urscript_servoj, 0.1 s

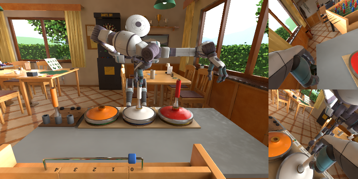R joints 136 13 -115 78 -45 102 41, 685 1 276, 1 -1 -100, -96 -29 0, 23, tips 21 39 152, 30 82 154, 5 82 155. L joints 112 93 -78 116 66 -68 47, 623 571 302, -1 1 -100, -94 -34 0, 50, tips 22 -23 153, 30 -93 154, 6 -93 154. Torso joints 405. Base. Camera 1563 -42 505, -96 1 -29, 1 100 1
servoj([2.3815, 0.2325, -2.0000, 1.3672, -0.7934, 1.7885, 0.7186]) # right
rq_move(206) # right
set_thumb([0.021, 0.039, 0.152]) # right
set_index([0.030, 0.082, 0.154]) # right
set_middle([0.005, 0.082, 0.155]) # right
servoj([1.9557, 1.6225, -1.3545, 2.0262, 1.1507, -1.1888, 0.8277]) # left
rq_move(148) # left
set_thumb([0.022, -0.023, 0.153]) # left
set_index([0.030, -0.093, 0.154]) # left
set_middle([0.006, -0.093, 0.154]) # left
set_torso([0.405])
set_base([0.000, 0.000, 0.0000])

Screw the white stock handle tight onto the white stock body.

servoj([2.3895, 0.2101, -2.0036, 1.3781, -0.8435, 1.8216, 0.6105]) # right
rq_move(239) # right
set_thumb([0.025, 0.051, 0.149]) # right
set_index([0.029, 0.076, 0.152]) # right
set_middle([0.006, 0.074, 0.152]) # right
servoj([1.9550, 1.6250, -1.3555, 2.0230, 1.1538, -1.1842, 0.8235]) # left
set_index([0.030, -0.094, 0.154]) # left
set_middle([0.006, -0.094, 0.154]) # left
set_base([0.000, 0.000, 0.0012])
